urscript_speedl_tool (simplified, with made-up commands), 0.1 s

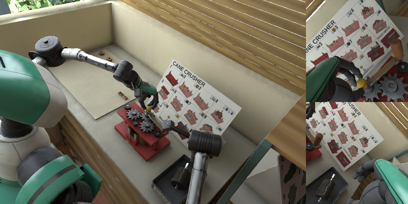R 195 587 390, 0 100 0, 52 1 86, 44, tips 15 17 124, 23 76 126, 6 77 126, -10 40 66, -21 39 59. L 36 655 668, 0 100 -1, -91 -1 -42, 14, tips 15 -35 123, 25 -69 126, 6 -59 124, -10 -43 56, -22 -42 50. Base. Camera 846, 6 68 73, 100 -9 0

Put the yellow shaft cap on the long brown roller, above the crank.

right: speedl(in_tool([0.000, 0.000, 0.000, 0.00, 0.00, 0.00]), a=5)
right: rq_move(137)
right: set_thumb([0.000, 0.000, 0.000])
right: set_index([0.000, 0.000, 0.000])
right: set_middle([0.000, 0.000, 0.000])
right: set_ring([0.000, 0.000, 0.000])
right: set_little([0.000, 0.000, 0.000])
left: speedl(in_tool([0.000, 0.000, 0.000, 0.00, 0.00, 0.00]), a=5)
left: rq_move(180)
left: set_thumb([0.000, 0.067, 0.005])
left: set_index([-0.005, -0.043, -0.005])
left: set_middle([0.000, -0.069, 0.005])
left: set_ring([0.002, 0.003, 0.014])
left: set_little([0.000, 0.011, 0.016])
set_base([0.000, 0.000, 0.00])
